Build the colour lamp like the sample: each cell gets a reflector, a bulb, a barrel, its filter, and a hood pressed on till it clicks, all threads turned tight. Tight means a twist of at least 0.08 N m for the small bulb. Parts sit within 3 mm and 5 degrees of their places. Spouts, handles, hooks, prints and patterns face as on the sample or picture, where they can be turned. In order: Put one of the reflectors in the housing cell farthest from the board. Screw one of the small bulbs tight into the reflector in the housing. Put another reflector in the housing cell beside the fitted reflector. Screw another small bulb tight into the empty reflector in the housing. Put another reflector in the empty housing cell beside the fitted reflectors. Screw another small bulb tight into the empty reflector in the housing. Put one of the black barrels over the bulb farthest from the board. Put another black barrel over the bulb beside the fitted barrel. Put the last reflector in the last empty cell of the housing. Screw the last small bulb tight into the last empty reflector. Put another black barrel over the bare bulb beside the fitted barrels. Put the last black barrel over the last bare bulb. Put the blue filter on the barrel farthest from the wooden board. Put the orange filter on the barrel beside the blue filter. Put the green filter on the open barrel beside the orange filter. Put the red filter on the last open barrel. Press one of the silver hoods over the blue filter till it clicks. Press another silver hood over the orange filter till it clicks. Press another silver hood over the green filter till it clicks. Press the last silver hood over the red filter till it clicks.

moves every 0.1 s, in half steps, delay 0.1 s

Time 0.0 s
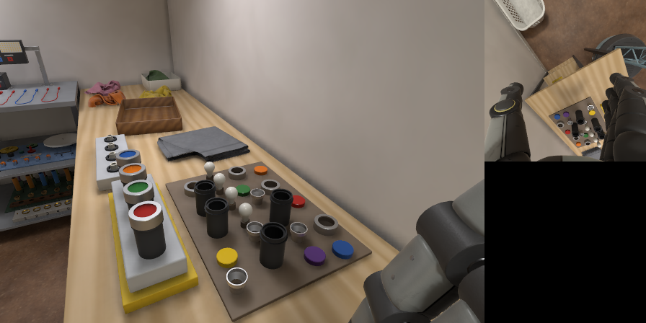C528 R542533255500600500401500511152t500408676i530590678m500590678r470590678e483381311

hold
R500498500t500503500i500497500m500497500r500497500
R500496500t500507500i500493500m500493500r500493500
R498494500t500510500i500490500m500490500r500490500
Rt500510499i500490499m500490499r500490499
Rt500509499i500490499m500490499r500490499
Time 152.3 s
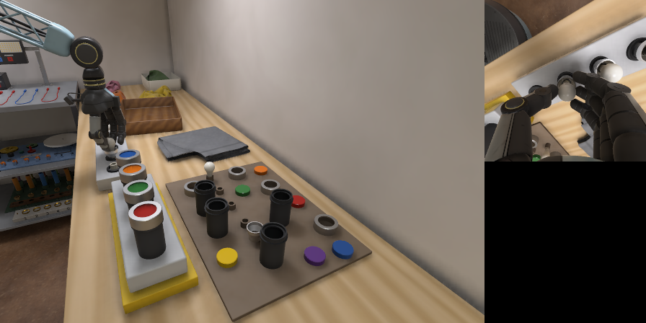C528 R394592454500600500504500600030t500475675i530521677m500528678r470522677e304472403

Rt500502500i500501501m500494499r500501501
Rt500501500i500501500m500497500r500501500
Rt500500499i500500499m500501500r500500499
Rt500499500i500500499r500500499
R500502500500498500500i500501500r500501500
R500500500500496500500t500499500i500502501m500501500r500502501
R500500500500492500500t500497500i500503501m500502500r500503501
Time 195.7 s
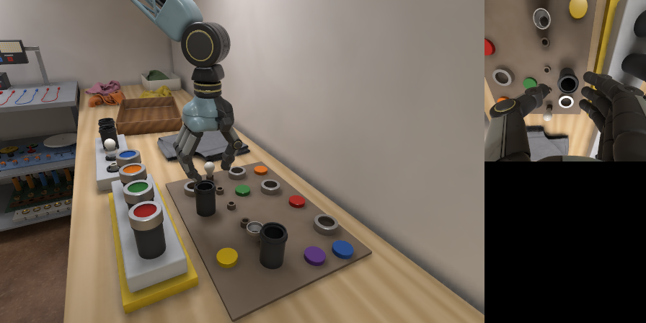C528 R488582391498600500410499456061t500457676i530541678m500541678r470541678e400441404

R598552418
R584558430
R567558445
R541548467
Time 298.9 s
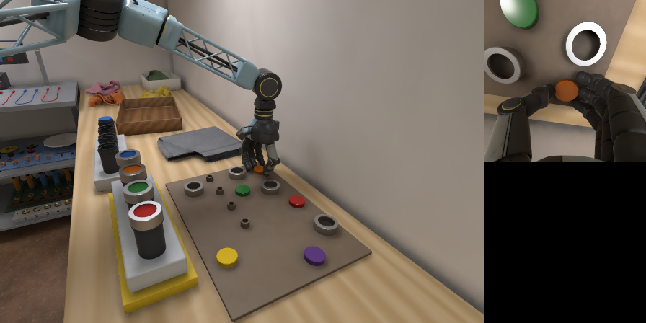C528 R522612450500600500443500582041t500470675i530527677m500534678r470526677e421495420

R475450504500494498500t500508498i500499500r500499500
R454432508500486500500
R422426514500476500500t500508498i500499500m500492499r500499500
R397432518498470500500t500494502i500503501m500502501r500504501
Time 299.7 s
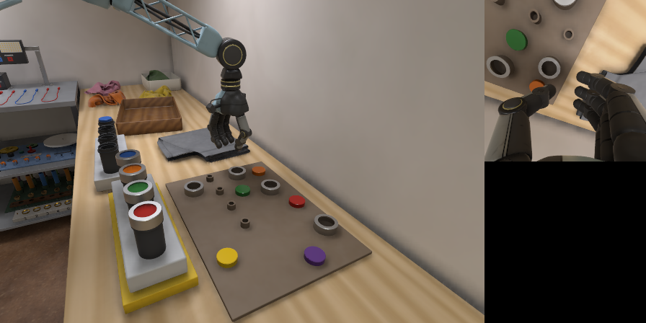C528 R497592454501600501424501565035t500470676i530529678m500528678r470529678e397473422

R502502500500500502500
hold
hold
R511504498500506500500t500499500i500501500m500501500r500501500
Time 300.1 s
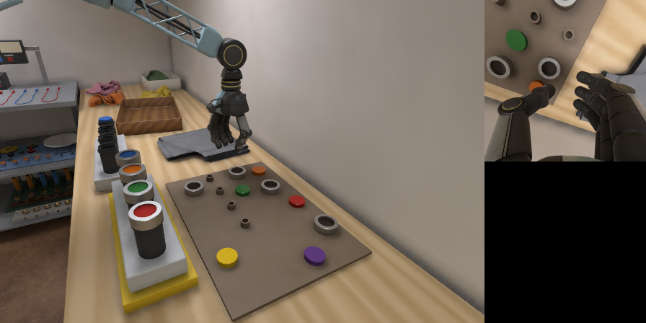C528 R497592454500600500424500565035t500469676i530529678m500528678r470529678e397474422

R521510494500512500500t500495500i500505500m500505500r500505500
R541518489500522500500t500492500i500508500m500508500r500508500
R555524488500530500500t500490500i500510500m500510500r500510500
R562528485500534500500t500489500i500511500m500511500r500511500
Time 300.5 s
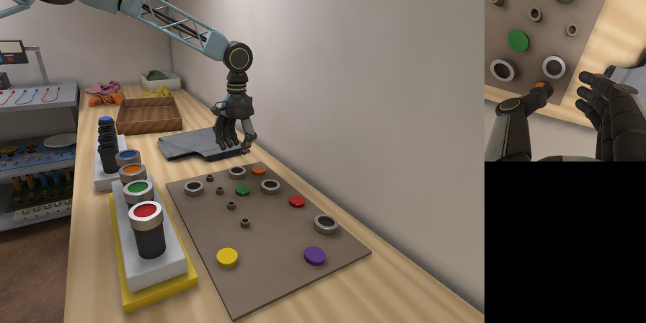C528 R503594453501600500432500573046t500464676i530534678m500534678r470534678e400477422

R564528485500536500500t500491500
R564532483500534500500i500505500m500505500
R559534487502532500500
R543530490502522500500
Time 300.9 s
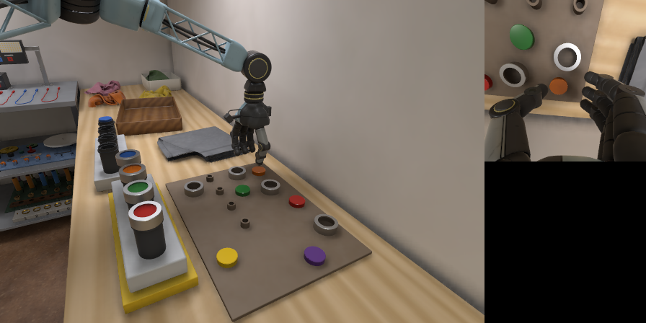C528 R516601450500600499452501588064t500455676i530543678m500543678r470543678e411486422

R521524494502514500500
R507512497
hold
hold
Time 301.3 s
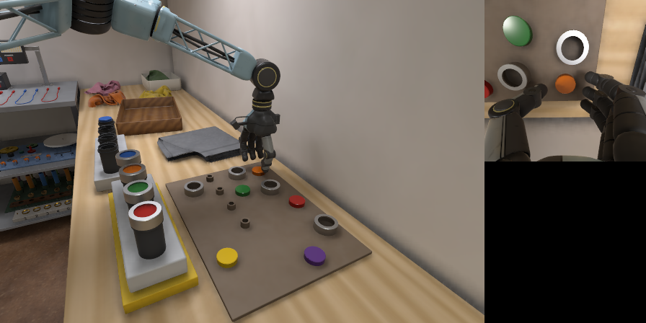C528 R520605449499600500460500592066t500454676i530544678m500543678r470543678e417491421

hold
hold
R500500500
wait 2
R500514500t500504500i500497500m500497500r500497500
R500528500t500507500i500493500m500493500r500493500
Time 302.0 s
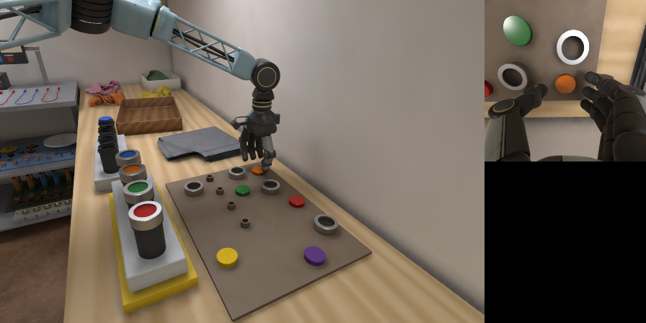C528 R520605449500600500460500592065t500454676i530544678m500543678r470543678e417491421

R502536500t500510500i500490500m500490500r500490500
R502530502t500511500i500489500m500489500r500489500
R500520500t500502500i500499500m500499500r500499500
R498510500t500505499i500498500m500498500r500498500
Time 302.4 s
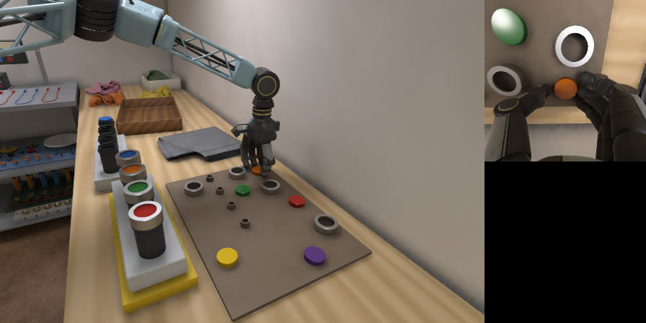C528 R520612449500600500460500592045t500464676i530533678m500533678r470533678e418495421

Rt500502500i500498500m500498500r500498500
Rt500505500i500495500m500495500r500495500
Rt500501500i500499500m500499500r500499500
Rt500504499i500499500m500499500r500499500
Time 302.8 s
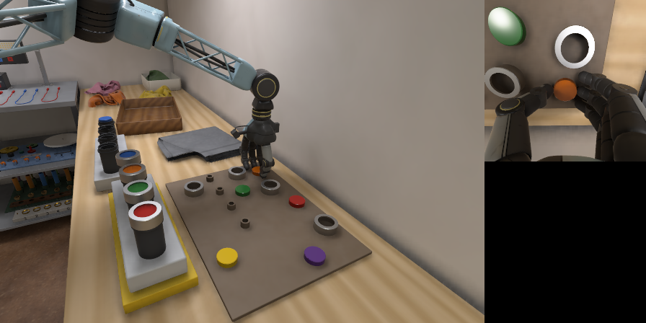C528 R520612449500600500460500592043t500466676i530531678m500532678r470531678e418496421

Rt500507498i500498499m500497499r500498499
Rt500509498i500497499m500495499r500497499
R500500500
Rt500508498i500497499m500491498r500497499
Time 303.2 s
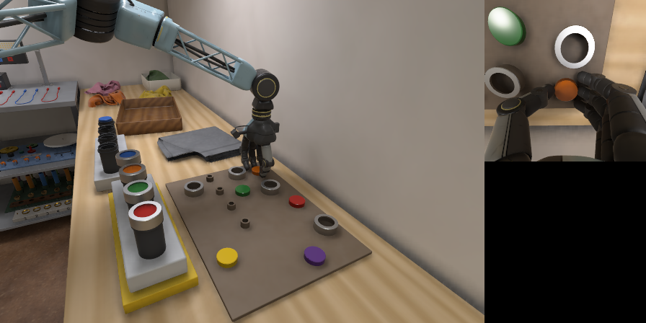C528 R520612449500600500460500592041t500469675i530529677m500534678r470529677e418496421

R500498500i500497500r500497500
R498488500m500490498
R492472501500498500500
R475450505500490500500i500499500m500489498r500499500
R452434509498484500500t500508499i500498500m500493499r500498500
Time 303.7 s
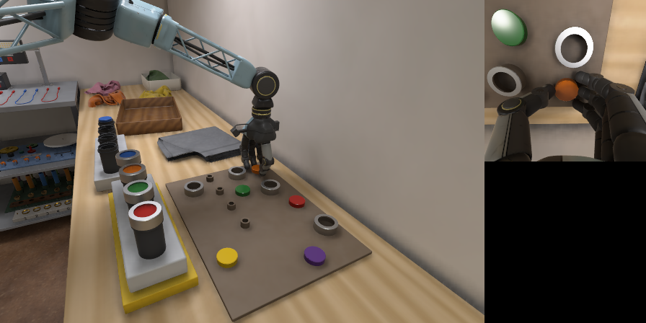C528 R520610449500600500460499592037t500471675i530526677m500531678r470526677e417494421

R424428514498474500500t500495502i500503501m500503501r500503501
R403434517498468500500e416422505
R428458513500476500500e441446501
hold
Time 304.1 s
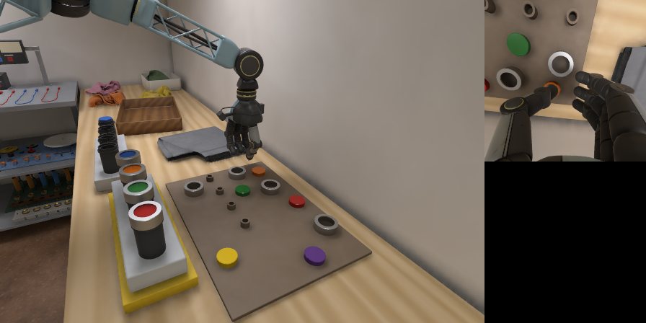C528 R506596452500600500445500583031t500473675i530527678m500527677r470527678e404481423

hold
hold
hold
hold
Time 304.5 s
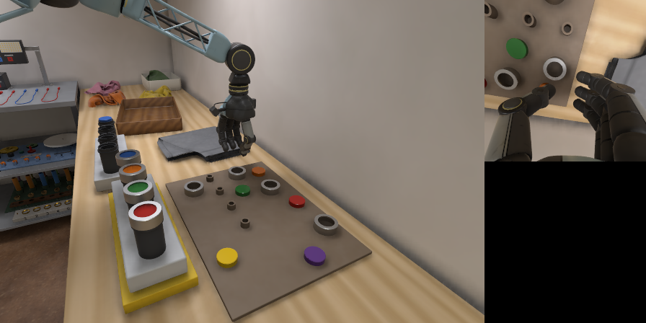C528 R502594452500600500442500581035t500470676i530528678m500529678r470528678e401478423

hold
R511504496500506500500t500497500i500503500m500503500r500503500
R523510494502512500500t500493500i500506500m500506500r500506500
R545520488504520503500t500490500i500509500m500509500r500509500
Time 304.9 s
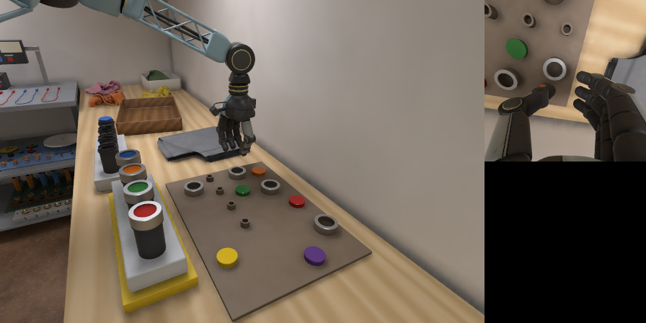C528 R503595452500600500443500582036t500469676i530529678m500529678r470529678e401479423

R560528485506528503500t500489500i500511500m500510500r500511500
R566534482506532503500t500489500i500510500m500510500r500510500
R562536485506528503500r500507500
R543534488504520501500
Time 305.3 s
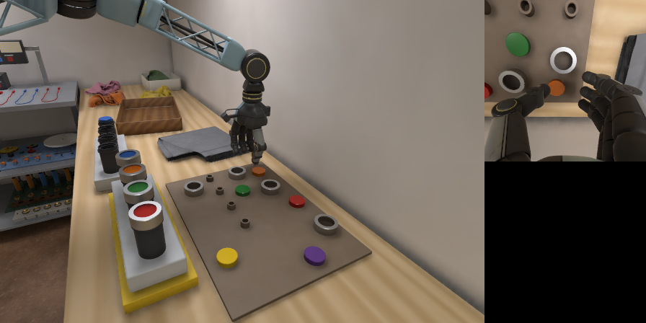C528 R514600449498600503458497591058t500458676i530540678m500540678r470540678e412485421

R526526493504512501500t500498500
R509514498502506500500
R502504500
hold
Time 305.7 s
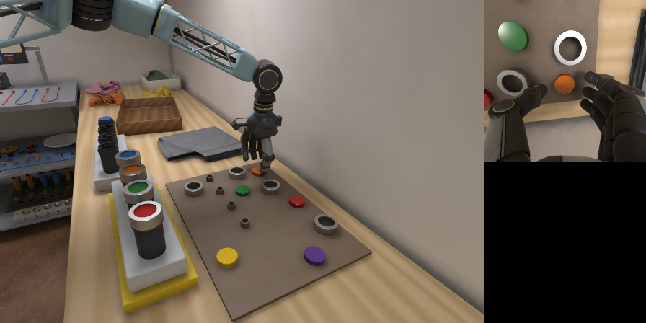C528 R520605448497600505468494595066t500454676i530543678m500543678r470543678e419490420

hold
hold
hold
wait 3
R500514500t500503500i500497500m500497500r500497500
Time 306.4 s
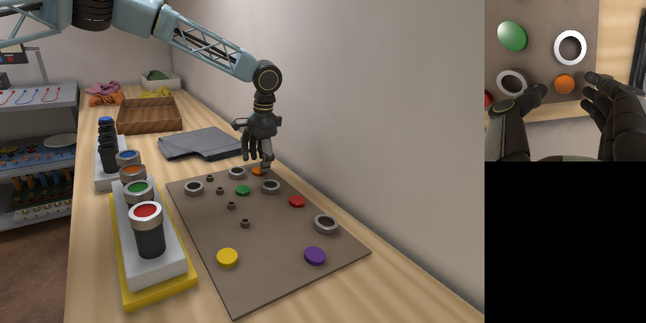C528 R520605448498600505468494595066t500454676i530543678m500544678r470544678e419490420

R500528498t500505500i500495500m500495500r500495500
R500536498t500501500i500500501m500500501r500499500
R500532498t500504500i500498500m500499500r500498500
R500520500t500501500m500499500
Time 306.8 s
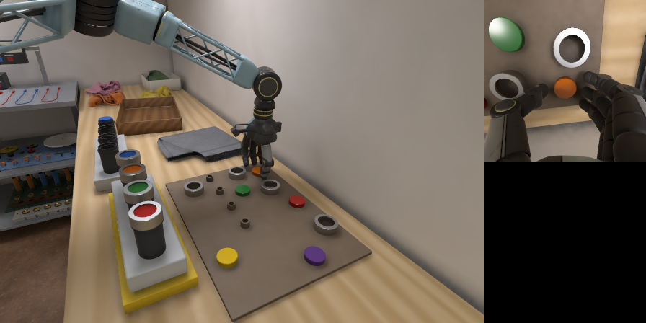C528 R520611448498600505468494595061t500457676i530541678m500541678r470541678e419492420

R500510500t500502500
Rt500506499i500497499m500497499r500497499
R500508502t500510498i500495499m500495499r500495499
Ri500495499m500495499r500495499
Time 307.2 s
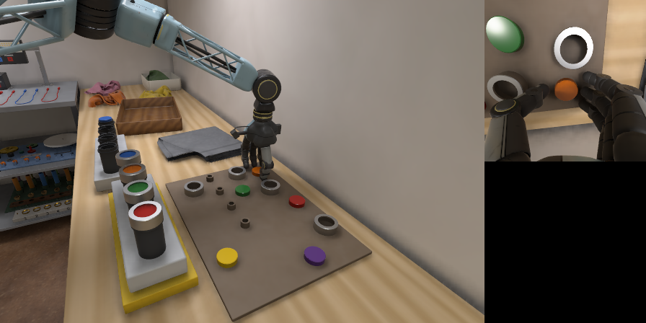C528 R520612447498600504468495595057t500459675i530539678m500539678r470539678e419494420

Rt500499501i500501501m500500501r500501501
Rt500498502i500500501m500500501r500500501
Rt500502502i500497501m500497501r500497501
Rt500503501i500495500m500495500r500495500
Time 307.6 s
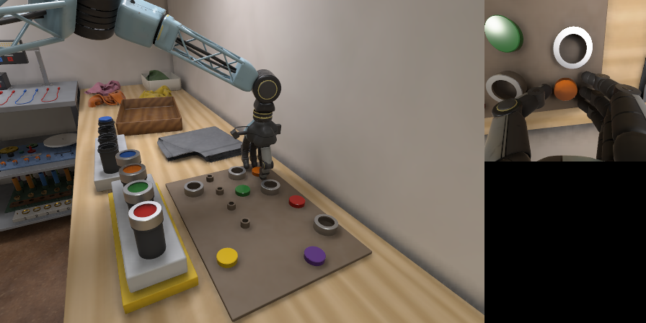C528 R520612448498600504468495595051t500462675i530537678m500537678r470537678e419494420

R500508500502500500500t500504501i500495500m500495500r500495500
Rt500504500i500495500m500495500r500495500
Rt500504500i500495500m500495500r500495500
Rt500501500m500499500
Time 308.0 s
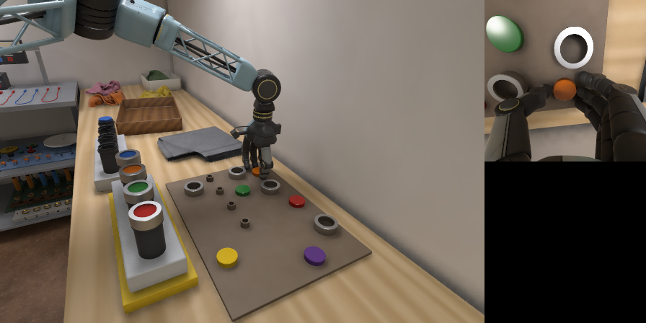C528 R520612447498600504468496595044t500464676i530531678m500532678r470531678e419494421

Rt500504499i500499499m500499499r500500499
Rt500507498i500499499m500497499r500499499
Rt500510498i500498499m500495499r500498499
hold
Ri500498500m500494499r500498500
Rt500508499i500498500r500498500
Rt500508499m500493499r500498500
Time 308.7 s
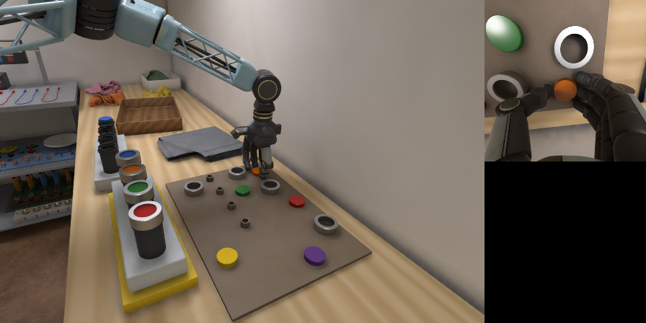C528 R521612447498600504468495595041t500467675i530526677m500532678r470527677e419494420

Ri500498500
Rt500509499m500492499
Rt500509498m500491498r500499500
hold
Ri500499500r500499500
R497506504r500499500
R495496503
R491480502502498500500
R477456504502492500500
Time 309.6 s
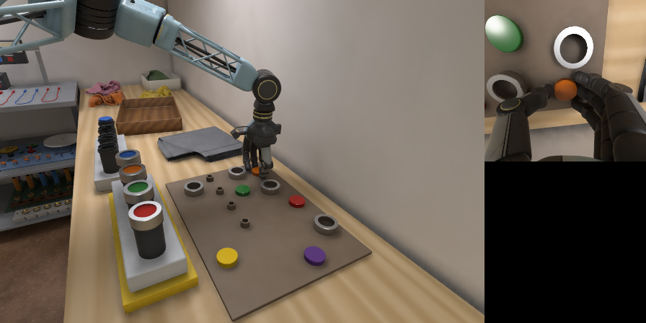C528 R520612448498600505468495595041t500468675i530523677m500532678r470524677e419494421

R458434508500484500500m500489498r500499500
R430428514500474500500
R409434518500468500500
R397444520500464500500
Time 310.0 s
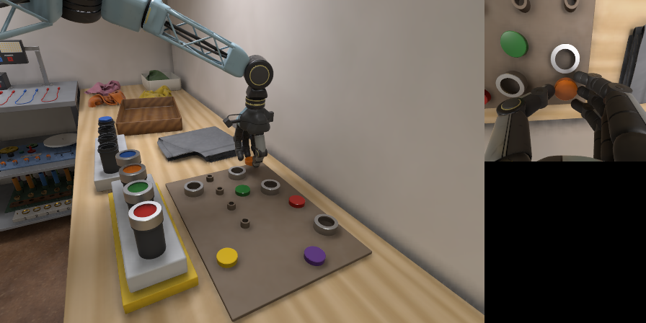C528 R512601449498600505458494591041t500469675i530523677m500533679r470523677e411484421

R392454521498462500500
R392462521498462502500e420442495
R392466521498462502500e424444492
R394470521498462502500
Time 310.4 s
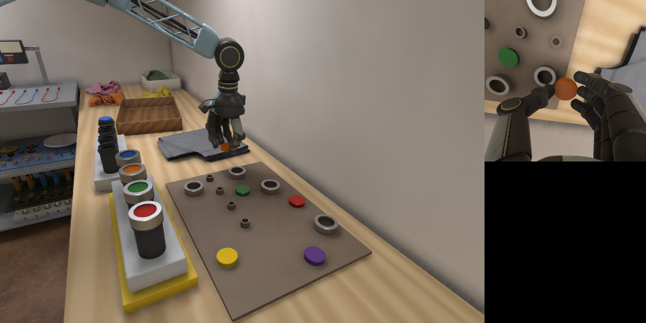C528 R491591453497600505436494577041t500469675i530523677m500533679r470523677e393470422

R394474521498462500500
R394478521498462500500
R394478521500464502500
R394480521500464502500
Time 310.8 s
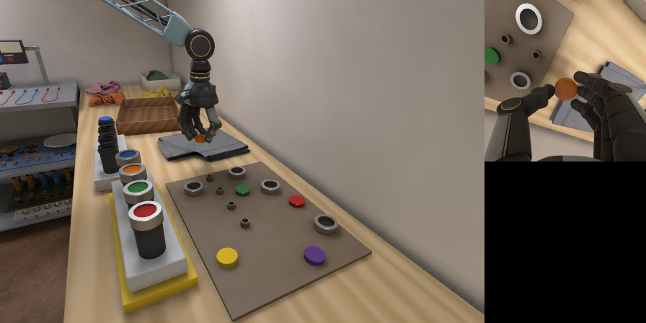C528 R469585458496600503418495557041t500469675i530523677m500533679r470523677e377460419

R394482521500462502500
R392484521498462500500
R395484519498462500500
R394484521500462500500
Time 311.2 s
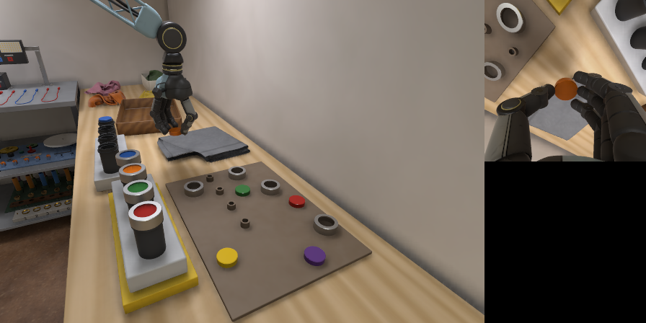C528 R447582462495600502406495533041t500469675i530523677m500533679r470523677e362453415

R397484520500462502500
R395486519500464502500t500508499i500499500m500488497
R394486521498464500500e449474470
R394490521498462500500e451476471
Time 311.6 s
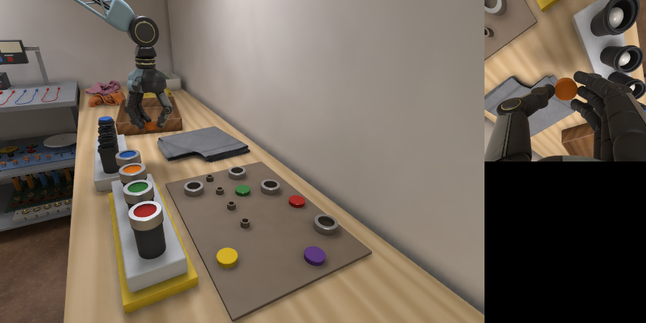C528 R426578466495600501400495506040t500469675i530523677m500533679r470523677e349447409

R394490521500462500500e452480471
R395492519500462502500t500506498m500490497e452486475
R395494519500464502500t500504499i500501500r500501500e454490475
R405500519500466502500t500503500i500502501m500491498r500502501e459494480
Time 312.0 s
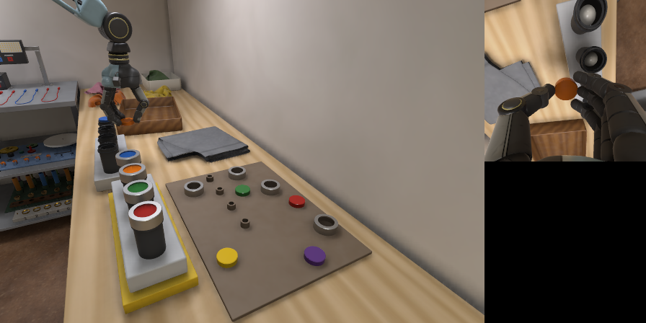C528 R404576471495600499402495479040t500469676i530523677m500533679r470523677e339443403

R418508515500470500500e466500486
R443514512500480500500t500505499i500501500m500490498r500501500e477502494
R466518506500490500500t500505499m500492498
R487512502500496502500t500504499i500501500r500501500
